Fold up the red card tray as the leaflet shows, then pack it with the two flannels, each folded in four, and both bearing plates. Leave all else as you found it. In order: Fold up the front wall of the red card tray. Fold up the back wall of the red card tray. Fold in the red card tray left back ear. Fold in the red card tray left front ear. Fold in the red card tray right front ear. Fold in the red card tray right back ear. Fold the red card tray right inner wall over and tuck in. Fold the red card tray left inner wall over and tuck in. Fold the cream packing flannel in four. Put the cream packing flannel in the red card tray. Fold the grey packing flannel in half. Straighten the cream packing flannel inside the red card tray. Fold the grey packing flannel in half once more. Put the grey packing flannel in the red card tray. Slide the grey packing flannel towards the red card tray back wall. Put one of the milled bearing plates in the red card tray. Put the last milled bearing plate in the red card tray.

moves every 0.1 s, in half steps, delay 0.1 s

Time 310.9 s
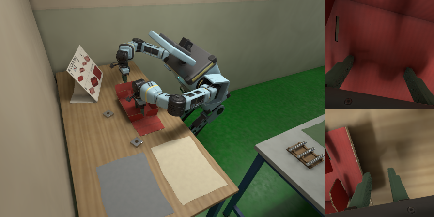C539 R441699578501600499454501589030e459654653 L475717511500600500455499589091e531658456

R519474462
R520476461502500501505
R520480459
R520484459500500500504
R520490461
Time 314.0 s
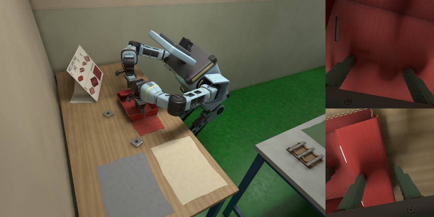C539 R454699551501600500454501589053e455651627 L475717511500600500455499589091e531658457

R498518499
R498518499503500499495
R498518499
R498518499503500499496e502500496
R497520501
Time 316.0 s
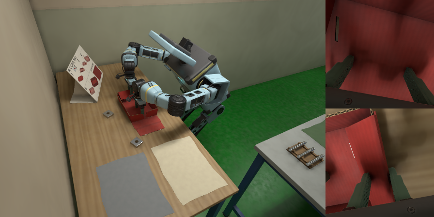C539 R455705551500600500455500589033e455653627 L475717511499600500455499589091e531658457

R497518501501500498505
hold
hold
hold
hold
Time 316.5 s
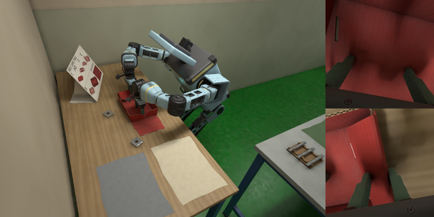C539 R455706551500600500455500589032e455653627 L475717511499600500455499589091e531658456

hold
hold
hold
hold
hold
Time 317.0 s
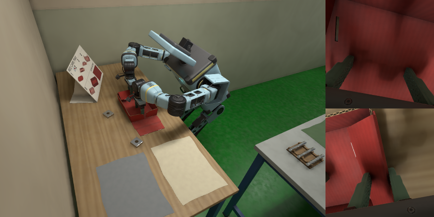C539 R455706551500600500455500589031e455654627 L475717511499600500455499589091e531658456

hold
R497512501500498500492
R496512503
hold
R497512501503500499500
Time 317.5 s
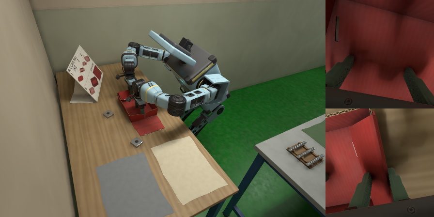C539 R454706551500600500454500589029e455654627 L475717511499600500455499589091e531658456

R497512501
R496512503
R496514504500500500490
R496514504
R496516504503500499490
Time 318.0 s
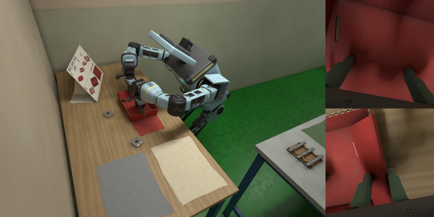C539 R454706551500600500454500589027e455654628 L475717511499600500455499589091e531658457

R495516506
R495518506503500499490
R494518508503500499490
R494520508
R493520510
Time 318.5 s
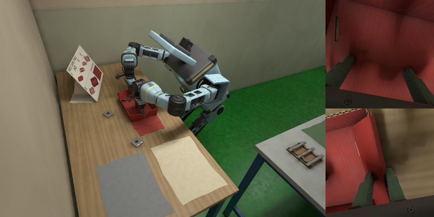C539 R454706552500600499454501589022e455654629 L475717511499600500455499589091e531658457

R493522510504500500490
hold
hold
R494520508
hold
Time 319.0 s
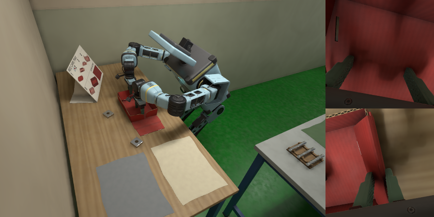C539 R454706552500600499454501589021e455654629 L475717511499600500455499589091e531658457

R494518508503500499490
hold
hold
hold
hold
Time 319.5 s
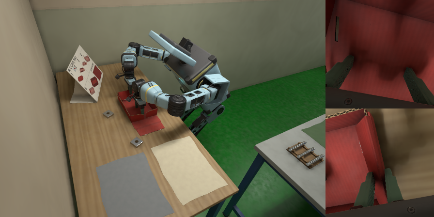C539 R454707552500600499454501589018e455654629 L475717511499600500455499589091e531658457

hold
hold
hold
R496514504503500499490
hold
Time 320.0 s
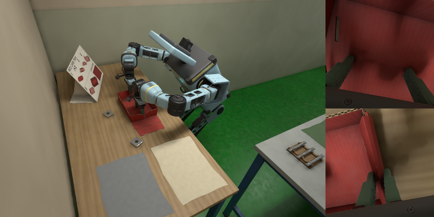C539 R454707553500600499454501589015e455655629 L475717511499600500455499589091e531658457

hold
R496512503503500499495
hold
hold
hold
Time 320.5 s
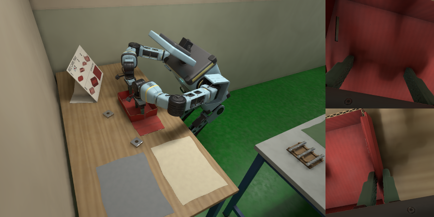C539 R453707553500600500455500589012e455655629 L475717511499600500455499589091e531658457

hold
hold
hold
hold
hold
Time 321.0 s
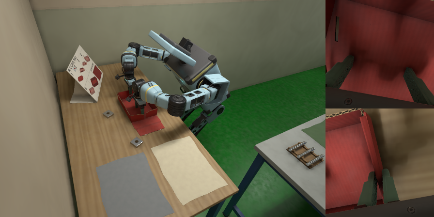C539 R453708553500600500455500589011e455655629 L475717511499600500455499589091e531658456

R497508501500500500506
hold
hold
hold
hold
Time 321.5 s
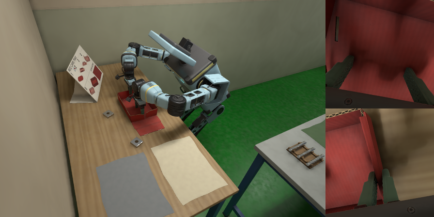C539 R453708553500600500455500589011e455655629 L475717511500600500455499589091e531658456

hold
hold
hold
R497510501501500498492
hold
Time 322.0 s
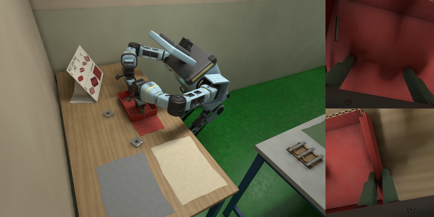C539 R453708553500600500455500589010e454655629 L475717511500600500455499589091e531658456

R497512501
R498514499502498501497
R498516499
hold
R498518499501500498500
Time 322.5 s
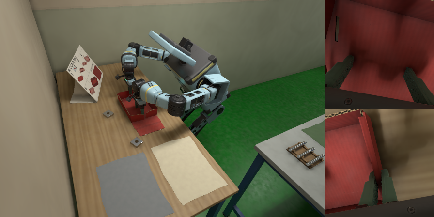C539 R453708553500600500454500589008e454655629 L475717511499600500455499589091e531658456

R498520499
R498522499
R498524499
hold
hold
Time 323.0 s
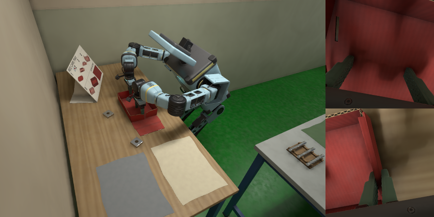C539 R453708553500600500454500589008e454655629 L475717511499600500455499589091e531658456

hold
hold
hold
hold
hold
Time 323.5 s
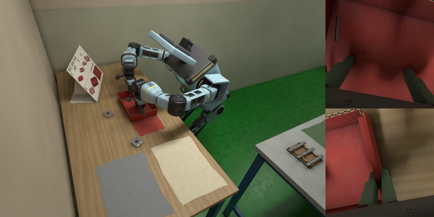C539 R453708553500600500454500589008e454655629 L475717511499600500455499589091e531658456

R498526499
R497528501
R497530501
R497532501
R497534501
R497536501 L501524498
R497538501
R497540501
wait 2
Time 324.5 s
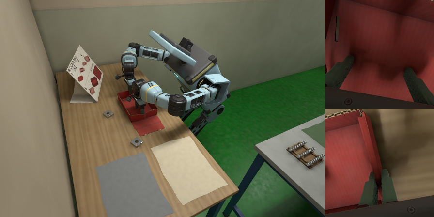C539 R453708553500600500454500589008e454655629 L475717511499600500455499589091e531658457

hold
hold
hold
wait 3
R497536501501500498505
hold
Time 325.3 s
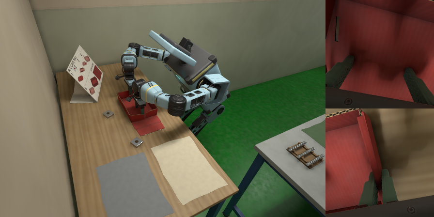C539 R453709553499600500455500589009e454656629 L475717511499600500455499589091e531658457

hold
R499526502
R499526502
R499528502
R499528502
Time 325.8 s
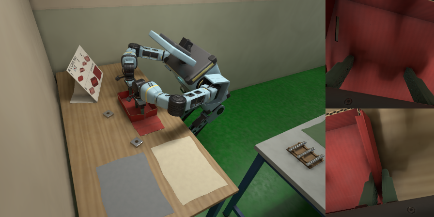C539 R453711553499600500455500589009e454656629 L475717511499600500455499589091e531658457

R499528502
R499528502
hold
hold
hold
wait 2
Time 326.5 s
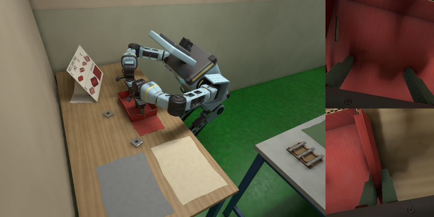C539 R453712553499600500454500589009e454657629 L475717511499600500455499589091e531658457

R497520501501498498504
R498516499
R498512499
R498508499501500498510
R499506497501500498507
R498502499
R497500501 L501522498
hold
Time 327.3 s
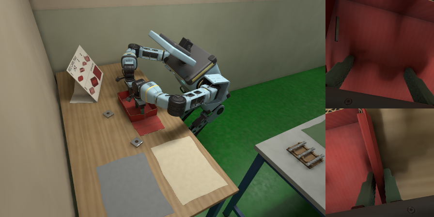C539 R454712553500600500454500589016e454657629 L475717511500600500455499589091e531658457

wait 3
R499500502504500497500
R501498503505500494500e501492494
R505498503505500489500
R504498504507500486500
R506498505511500483500
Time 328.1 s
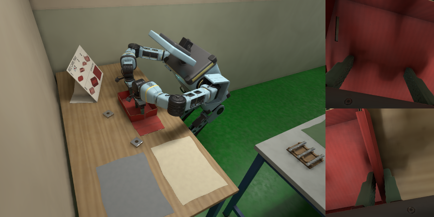C539 R455711554508600504454500589016e454657627 L475717511500600500455499589091e531658457

R510496507512500481500
R512496508511500479500
R512496508512500477500
R512496508514500476500
R512494508514500476500
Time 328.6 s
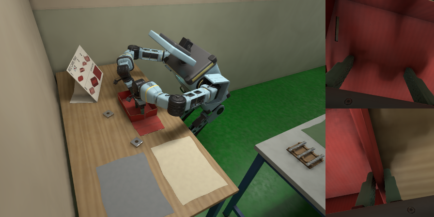C539 R458710555527595514454500589016e454659623 L475717511500600500455499589091e531658457

R512496508513500478500
R512500508513500478500
R510502507512500479500
R508502506512498481500e502500483
R508502506510498485500e502490483
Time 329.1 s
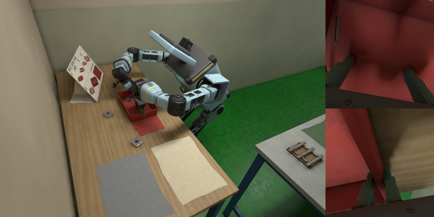C539 R461709557546586523454500589016e454661618 L475717511500600500455499589091e531658457

R505502507508500488500e502490492
R502504505504500491500e501494494
R501506503
R499510502
R497512501
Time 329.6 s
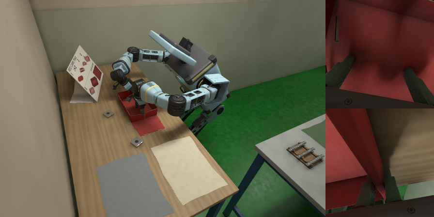C539 R462709558551582526454501589016e454660616 L475717511500600500455499589091e531658457

R497512501
R497510501
R497510501
R497510501
R497510501
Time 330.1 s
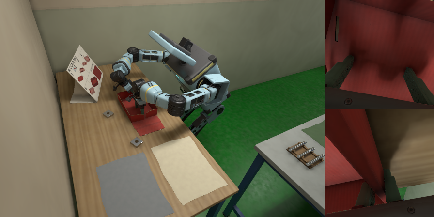C539 R462711558551582526454500589016e454661616 L475717511500600500455499589091e531658457

R498510499
R498510499
R498510499
R497512501
R497514501
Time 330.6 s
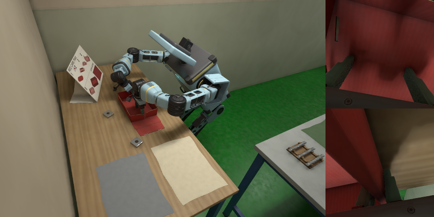C539 R462713558551582526454500589016e454661616 L475717511499600500455499589091e531658457

R498500499
hold
hold
hold
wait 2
R499502502501500498496
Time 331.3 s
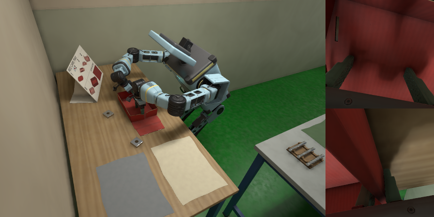C539 R462712557550582526454500589016e454661616 L475717511500600500455499589091e531658457

hold
R499502502503500499497
hold
R499502502501500498497
hold
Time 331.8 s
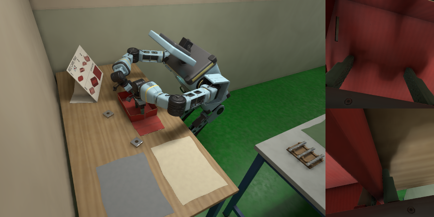C539 R462712558550582526454500589011e454661617 L475717511500600500455499589091e531658457

hold
hold
R500502500503500499497
R499502502
hold
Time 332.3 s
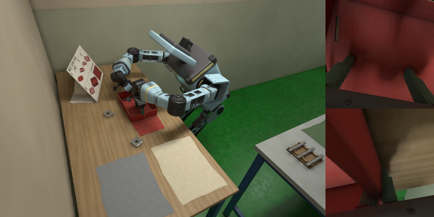C539 R462712558550582526454500589008e454661617 L475717511500600500455499589091e531658457

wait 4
R500504500
R500506500
R500508500
R499512502
R499514502
R499516502
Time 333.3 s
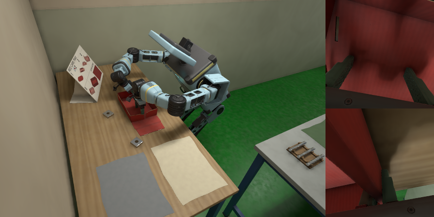C539 R462713558550582526455500589008e454661617 L475717511499600500455499589091e531658457

R499520502
R500522500
R499526502
R499528502
R499530502
R499532502
R499534502
R499536502
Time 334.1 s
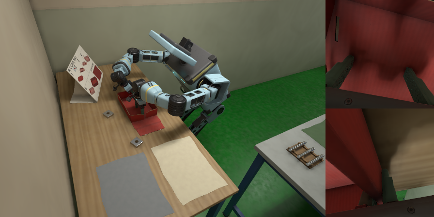C539 R462713558550583526454500589009e454662617 L475717511499600500455499589091e531658457

R499536502 L501524498
R499536502
hold
hold
hold
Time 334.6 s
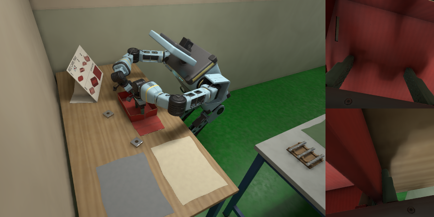C539 R462713558549583525454500589009e454662617 L475717511499600500455499589091e531658457

hold
hold
R501534503504500493500
hold
hold
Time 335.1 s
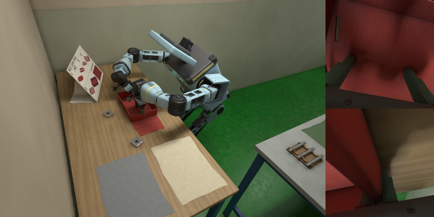C539 R462714558549584525454501589009e454662617 L475717511499600500455499589091e531658457

R502532501505500494500
hold
hold
hold
hold
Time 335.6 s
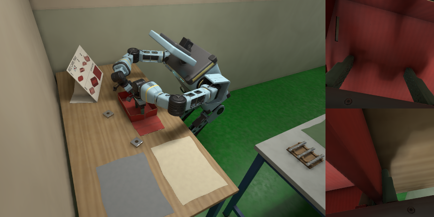C539 R462714558549584525454500589009e454662617 L475717511499600500455499589091e531658457

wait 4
R501532503
R501534503
hold
R501536503
hold
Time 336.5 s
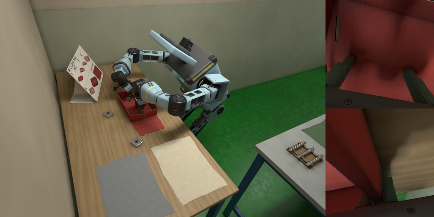C539 R462714558549584525454500589009e454662617 L475717511499600500455499589091e531658457

hold
R501536503
hold
hold
hold
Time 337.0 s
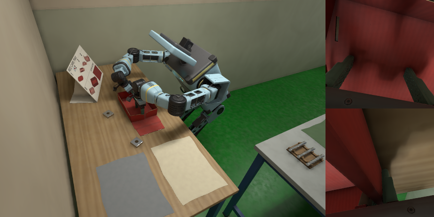C539 R462714558548584525454500589009e454662617 L475717511499600500455499589091e531658457

hold
hold
hold
hold
hold
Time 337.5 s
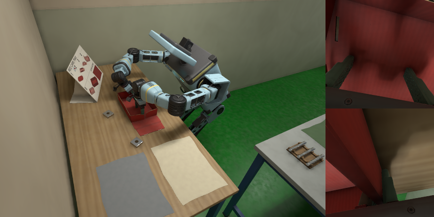C539 R462714558548584525454500589009e454662617 L475717511499600500455499589091e531658457

hold
hold
hold
hold
hold
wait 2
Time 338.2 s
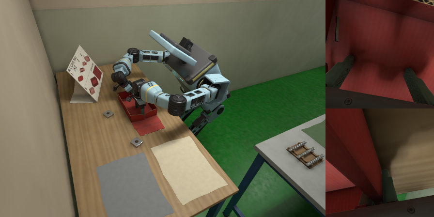C539 R462714558548584525454500589009e454662617 L475717511499600500455499589091e531658457

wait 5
R501536503
R501538503
hold
R501540503504500491506
R501542503
hold
R503540504508502488506 L501526498
hold
hold
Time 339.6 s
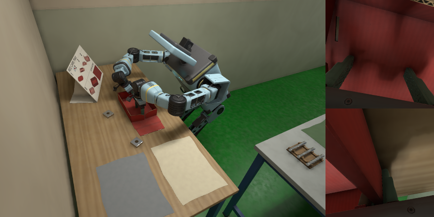C539 R461715558546586524454500589010e454662618 L475717511499600500455499589091e531658457

R504538504
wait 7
R504532504510500485504
R504526504
R504518504
R504510504
R504502504 L501524498
